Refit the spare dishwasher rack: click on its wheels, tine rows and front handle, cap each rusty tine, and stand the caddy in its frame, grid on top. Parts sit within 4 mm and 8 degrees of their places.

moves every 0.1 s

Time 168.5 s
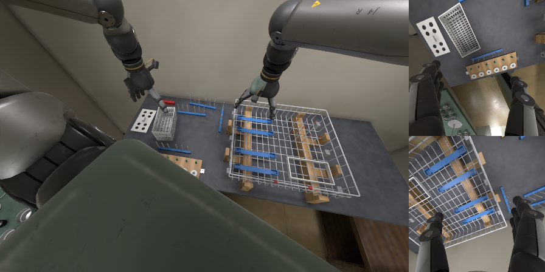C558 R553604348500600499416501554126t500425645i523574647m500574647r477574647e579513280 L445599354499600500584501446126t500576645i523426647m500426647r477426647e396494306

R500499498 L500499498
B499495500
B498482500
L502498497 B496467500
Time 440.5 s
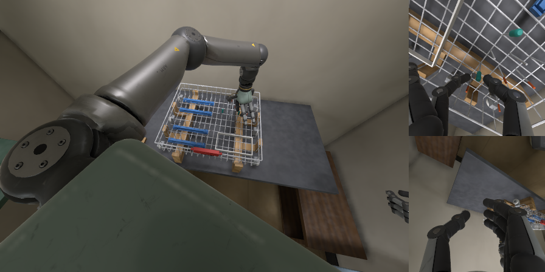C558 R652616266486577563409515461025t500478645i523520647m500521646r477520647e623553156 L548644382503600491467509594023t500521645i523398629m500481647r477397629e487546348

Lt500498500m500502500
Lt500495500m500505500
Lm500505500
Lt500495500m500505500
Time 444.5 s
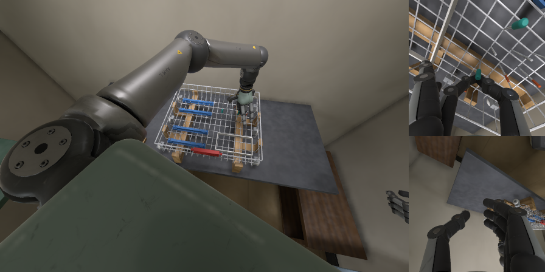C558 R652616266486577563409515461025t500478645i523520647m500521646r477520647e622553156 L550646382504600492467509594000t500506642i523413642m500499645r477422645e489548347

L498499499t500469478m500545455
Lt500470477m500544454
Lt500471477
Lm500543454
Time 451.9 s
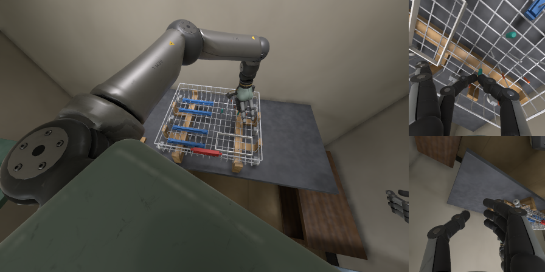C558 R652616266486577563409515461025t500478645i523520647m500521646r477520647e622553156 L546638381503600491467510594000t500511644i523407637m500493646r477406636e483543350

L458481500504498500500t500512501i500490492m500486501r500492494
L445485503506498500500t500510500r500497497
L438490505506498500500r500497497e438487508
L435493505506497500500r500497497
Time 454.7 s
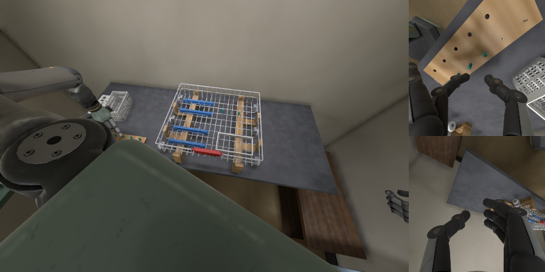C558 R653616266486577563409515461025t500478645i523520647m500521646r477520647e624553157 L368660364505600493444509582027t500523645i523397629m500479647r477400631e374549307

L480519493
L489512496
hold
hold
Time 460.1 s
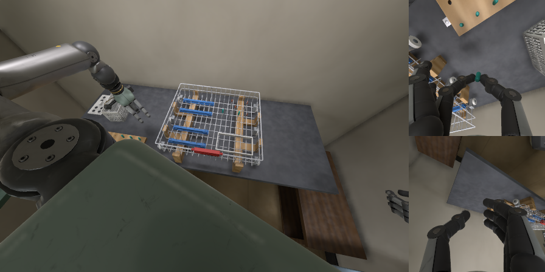C558 R653616266486577563409515461025t500478645i523520647m500521646r477520647e624553157 L409636380506599513426496567006t500514645i523414641m500491646r477413641e374548306

L557481515504493498500
L559484515503492498500
L559488513502492498500t500496499m500505498r500502501
L561492512501493498500i500498499r500500499
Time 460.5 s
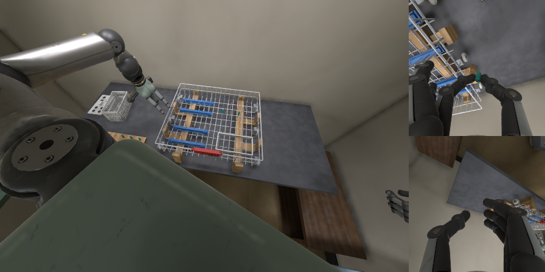C558 R653616266486577563409515461025t500478645i523520647m500521646r477520647e624553157 L435629387507598519419494558006t500514645i523417642m500491646r477415641e382549320

L560495510500494498500m500506498
L561496509500493498500t500495498i500499500m500507497r500500501e536499539
L561498508499493498500r500501501e541498538
L561499507498493498500t500494498i500502501e545498536
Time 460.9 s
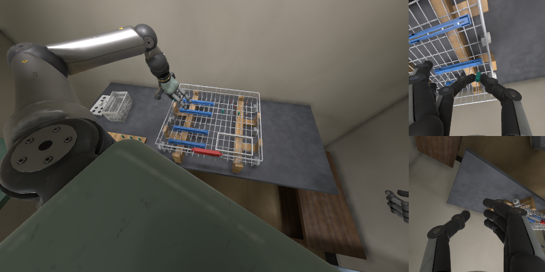C558 R653617266486577563409515461025t500478645i523520647m500521646r477520647e624553157 L462629392508598519413497549006t500514645i523415641m500491646r477414641e397550337

Re501502501 L562501505497493498500i500503502m500508497e549493533
Re501502501 L562501504497493498500t500494498i500504502m500509496r500504502e552486530
L562500504496493498500t500493498i500504502m500510496r500504502e556483526
L562501502495493498500t500492497i500504502m500511495r500505502e560485522
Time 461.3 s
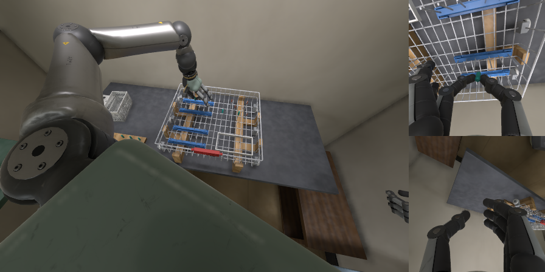C558 R653616266486577563409515461025t500478645i523520647m500521646r477520647e623553157 L490629394508598515408502539005t500514645i523419643m500491646r477418643e420544350

L561502501495493498500t500493498m500510496e562488517
L562503500495493498500t500494498m500509496r500502501e563493512
L561504499494493498500t500495498i500499500m500508497r500499500e564496507
L561505499493493499500t500496498m500506497r500498499e570497502
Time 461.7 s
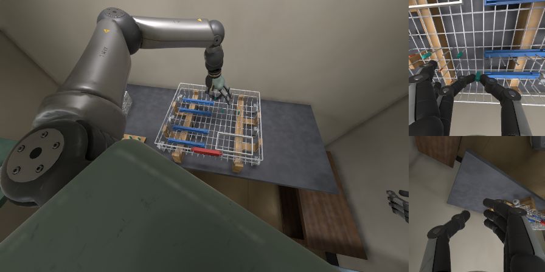C558 R653616266486577563409515461025t500478645i523520647m500521646r477520647e623553156 L517630394509599508404507528005t500514645i523421644m500491646r477421645e447539356

L559506499493493499500i500496498m500506498r500496498
L552508498494494499500t500497499i500495497m500505498r500494497
L542509499496495499500i500494497r500494497
L528509500498497499500i500495497r500495497
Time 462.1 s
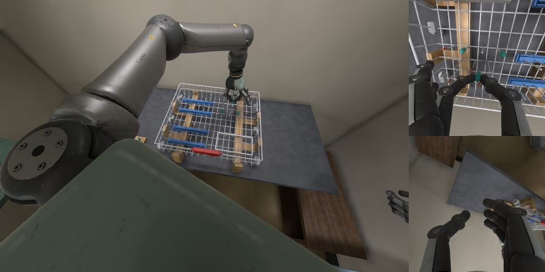C558 R652616266486577563409515461025t500478645i523520647m500521646r477520647e622553156 L541634394510600499402510518006t500514645i523416642m500491646r477416642e475543353

L515507500
L505504500
hold
hold
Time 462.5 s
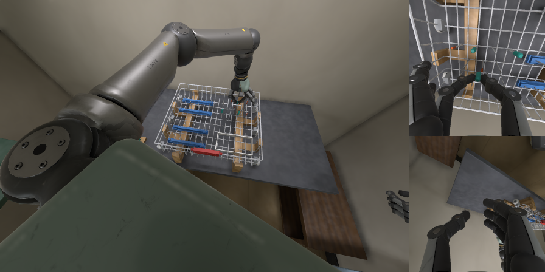C558 R652616266486577563409515461025t500478645i523520647m500521646r477520647e622553156 L545636394510599499402510518006t500514645i523413640m500491646r477413640e481545351

hold
hold
hold
hold
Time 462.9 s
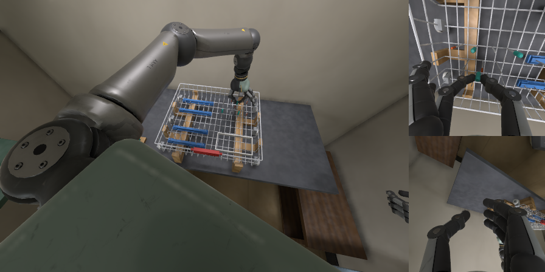C558 R652616266486576563409515461025t500478645i523520647m500521646r477520647e622553156 L545636394510599499402510518006t500514645i523413640m500491646r477413640e481545351

L496499500
hold
hold
hold
L497502499i500499500r500499500
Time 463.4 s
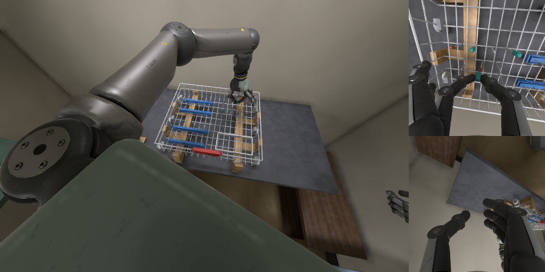C558 R652616266486577563409515461025t500478645i523520647m500521646r477520647e623553156 L545636394510599499402510518006t500514645i523413640m500491646r477413640e480545351

L496504500
L495505501
L495505501499500500500
hold
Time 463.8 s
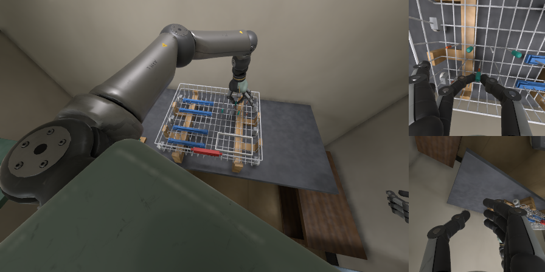C558 R652616266486577563409515461025t500478645i523520647m500521646r477520647e623553156 L544639395510599498402510517006t500514645i523412640m500491646r477412640e480546351

L498500499
hold
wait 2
L499499499
L500500499
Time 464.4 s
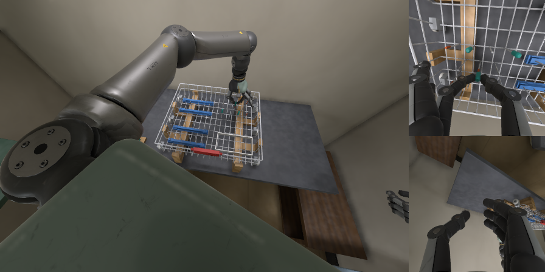C558 R652616266486576563409515461025t500478645i523520647m500521646r477520647e623553156 L544639395510599498402510517006t500514645i523412640m500491646r477412640e480547351

L500502499500500501500
L499504500
L498504499
L498504499
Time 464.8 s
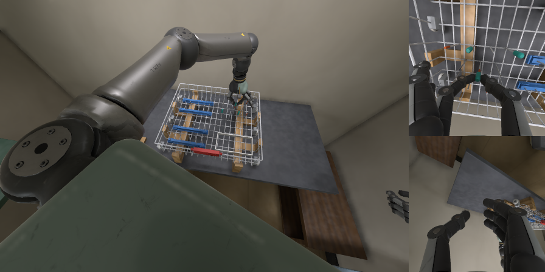C558 R652616266486576563409515461025t500478645i523520647m500521646r477520647e622553156 L544640395509600498402509518006t500514645i523412640m500491646r477412640e482548351

L497504499
L498505499
L498504499
L498504499
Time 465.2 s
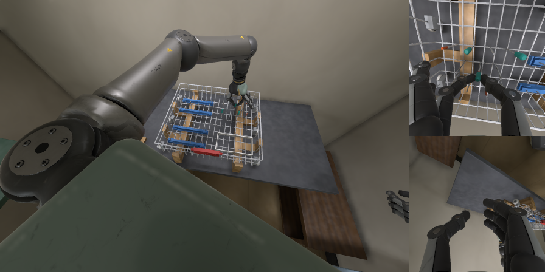C558 R652616266486577563409515461025t500478645i523520647m500521646r477520647e623553156 L544643395509600498402509517006t500514645i523412640m500491646r477412640e483549350

hold
hold
hold
L498500499t500493497i500501501m500509496r500501501
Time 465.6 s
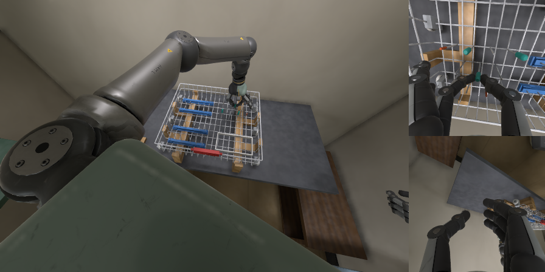C558 R652616266486577563409515461025t500478645i523520647m500521646r477520647e622553156 L544643395509600498402509517006t500514645i523412640m500491646r477412640e482549350

L499501499t500494498i500502501m500508497r500502501
Lt500498499i500501500m500503499r500501500
L498500499t500501500i500500499m500499500r500499500
Li500498499r500498499
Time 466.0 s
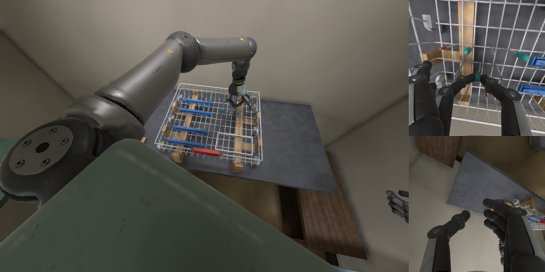C558 R652616266486576563409515461025t500478645i523520647m500521646r477520647e622553156 L544644395509600498402509517007t500514645i523414641m500490646r477413641e483550350

Lt500502500m500499500
Lm500499500
Lt500503500m500497500r500503501
Lr500497497
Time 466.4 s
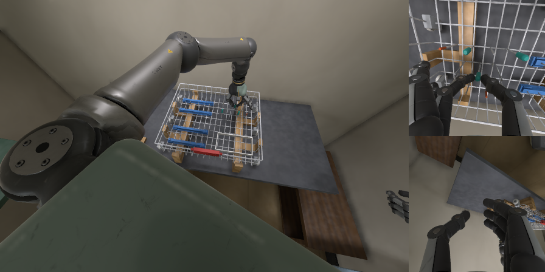C558 R652616266486576563409515461025t500478645i523520647m500521646r477520647e623553156 L544644395509600498402509517010t500516645i523411640m500489646r477417643e483550350

Lt500501500i500495497m500496500r500491494
Li500491493r500484489
L499498499i500490493r500483488
L500491498i500492493r500489492
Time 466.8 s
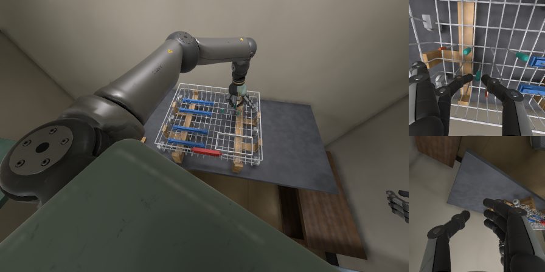C558 R652616266486577563409515461025t500478645i523520647m500521646r477520647e623553156 L544644395509600498402509517015t500518645i523405636m500485646r477408638e483550350

L501485498i500492493
L500489499i500493494r500496496
L498496499i500495495r500495495
hold
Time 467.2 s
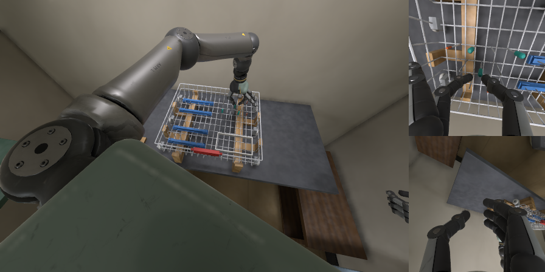C558 R652616266486576563409515461025t500478645i523520647m500521646r477520647e622553157 L545640395509600498402509518015t500518645i523399631m500485647r477401632e483548350

Lt500498500i500498498m500502500r500496497
Lt500495500m500505500
Lt500495500
Lt500495500m500505500
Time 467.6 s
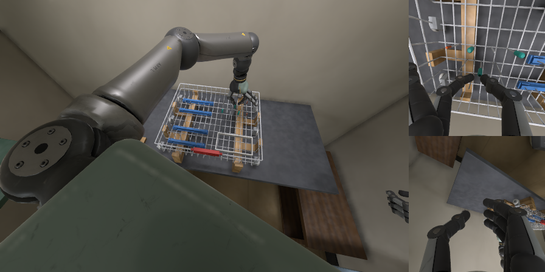C558 R652616266486577563409515461025t500478645i523520647m500521646r477520647e623553156 L545640395509600498402509517009t500515645i523397629m500488647r477397629e483547350

Lt500495500m500505500
Lt500495500m500505500
Lt500495500m500505500
Lt500495500m500504500
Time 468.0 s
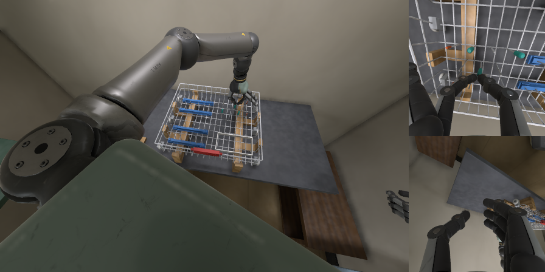C558 R652616266486576563409515461025t500478645i523520647m500521646r477520647e623553156 L545640395509600498402509517000t500510645i523397629m500493647r477397629e483547350

Lt500495498i500501501m500507497r500501501
L499502499t500489495i500506505m500516492r500503503
L499505499t500483491m500524486r500507506
L499507498t500489495i500506505m500516492r500508506
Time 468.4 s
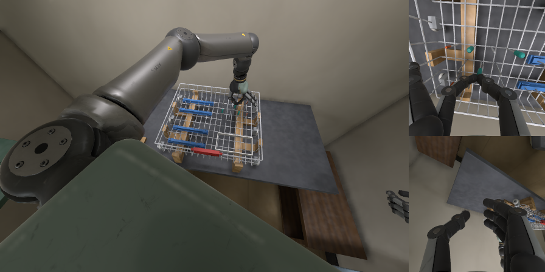C558 R652616266486576563409515461025t500478645i523520647m500521646r477520647e623553157 L545640395509600498402509517000t500507644i523401632m500495646r477400631e483548350

L499509498t500491495i500506505r500507506
L500511498t500498499i500506505m500505498r500506505
L500513498t500494497i500507505m500512494r500507504
L500516498t500491496m500517491r500504503
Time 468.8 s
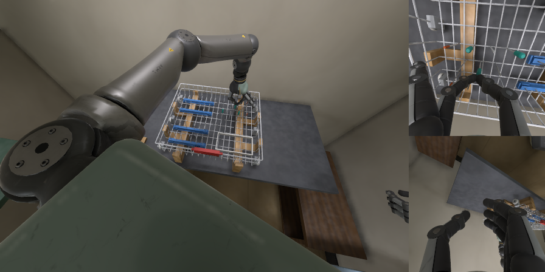C558 R653616266486576563409515461025t500478645i523520647m500521646r477520647e623553158 L545641396509600499402509517000t500506643i523407637m500494647r477408638e484549351

L500518498t500495499i500501500m500512495r500500499
Lt500497500i500499499m500509496r500494495
Li500499499m500509497r500493494
Li500499499r500492494
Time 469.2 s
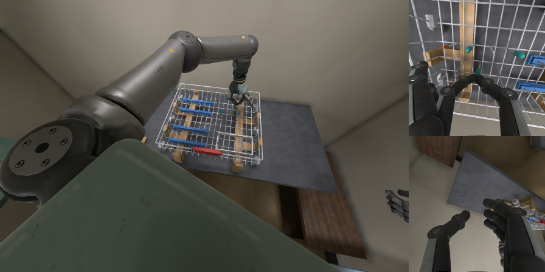C558 R653616267486576563409515461025t500478645i523520647m500521646r477520647e624553159 L545641397509600499402509517000t500506642i523409638m500493646r477411640e485549351

Lt500497501i500498499m500510497
L501515497i500498498r500495496
L501506497t500502502i500496497m500505498r500496497
L500496497t500503502i500493494m500501499r500496497
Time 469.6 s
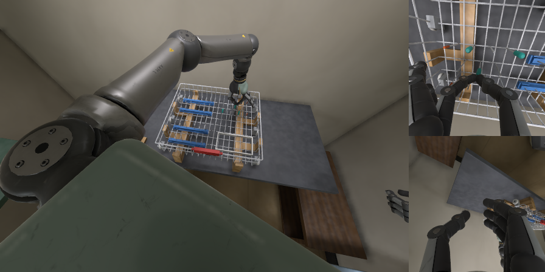C558 R653616266486577563409515461025t500478645i523520647m500521646r477520647e624553158 L545641396509600498402509517000t500507643i523407636m500493647r477408638e485549351

L494488496t500508502i500491493m500494500r500490491
L483481494500501499500t500511501m500489500r500491493
L464479491500506498500t500513501i500495497m500487500r500493494e453482513
L447483488500512498500t500511500i500497498m500489500r500494494e439482512
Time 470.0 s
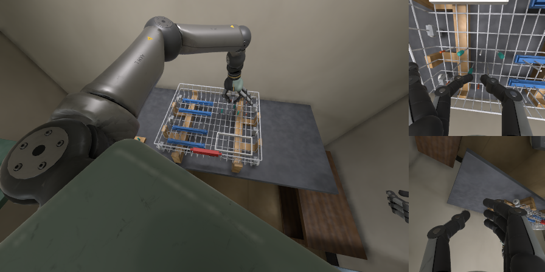C558 R652616266486576563409515461025t500478645i523520647m500521646r477520647e622553156 L534634392510599498403510524017t500518645i523398629m500483646r477400631e470543354

L438487487500515498500r500497497
L437492487500516499500t500504500
L438494487500516499500
L437495486500517498500
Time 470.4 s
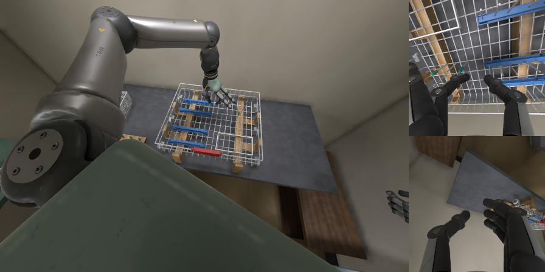C558 R653616266486577563409515461025t500478645i523520647m500521646r477520647e623553156 L507630387512599496412512547027t500523645i523397629m500479646r477397629e441539355

L437496486500517498500
L437497486500516498500
L436497487500516498500
L436498487501516498500e450502475
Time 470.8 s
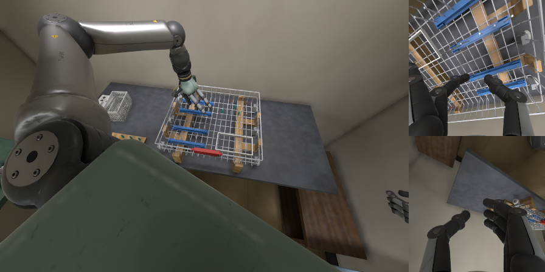C558 R653616266486576563409515461025t500478645i523520647m500521646r477520647e623553157 L480629381514599494427514567027t500523645i523397629m500479646r477397629e414540347

L436499487501516498500
L437500487501516498500
L436501487501516498500
L440502488501515498500
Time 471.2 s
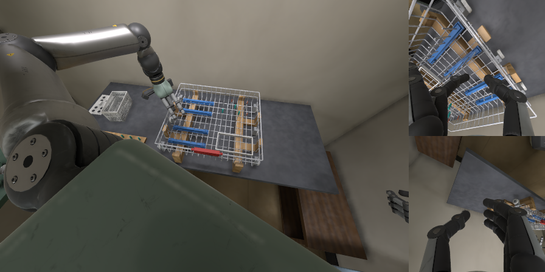C558 R653616266486576563409515461025t500478645i523520647m500521646r477520647e623553157 L452629375516598492446516583027t500523645i523397629m500479646r477397629e393544333

L456503491501512499500
L473503494501508499500
L481503496500505500500
L482503496500505500500
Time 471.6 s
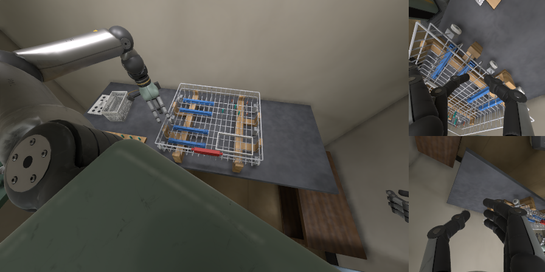C558 R653616266486577563409515461025t500478645i523520647m500521646r477520647e624553157 L440630373516598490456516589027t500523645i523397629m500479646r477397629e385548324

L482503495500505499500
L481503495501504499500
L472505493501507499500e489503485
L456511490501512498500
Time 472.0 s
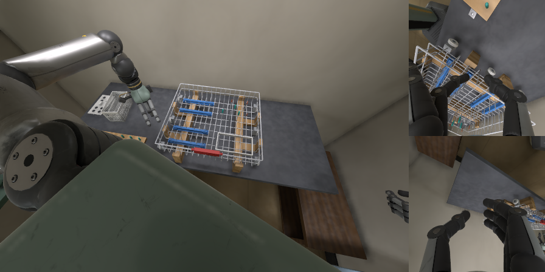C558 R653617266486577563409515461025t500478645i523520647m500521646r477520647e623553157 L429633370517598489466516593027t500523645i523397629m500479646r477397629e380551319

L444518488502515497500
L441523488502515497500e485498475
Re501499500 L442527488502516497500e491478484
L443530488502517498500
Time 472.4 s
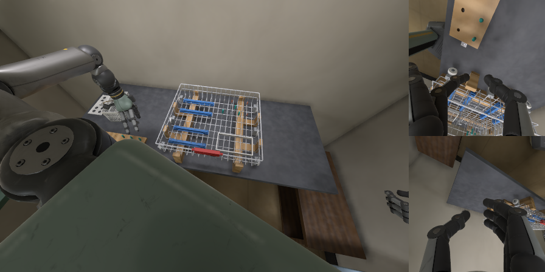C558 R653617266486577563409515461025t500478645i523520647m500521646r477520647e624553157 L407643366519597487487515598027t500523645i523397629m500479646r477397629e375551309

L437537487503519497500
L439538487503518497500
L449534489503515497500
L458531490503513497500
